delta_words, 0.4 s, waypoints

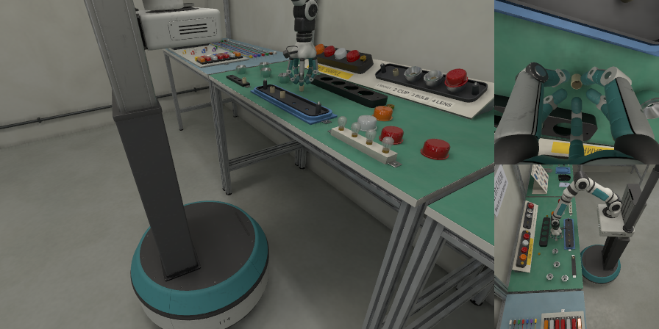R 207 322 1136, 0 100 0, 23 0 97, 35, tips 0 -29 146, 22 -7 145, 14 19 145, -14 19 145, -22 -7 145. Base. Camera 1167, -3 53 85, 100 6 0

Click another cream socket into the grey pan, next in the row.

R down 21 open 6t500501501i504499501m503504501r497503501l496498501 B500500500
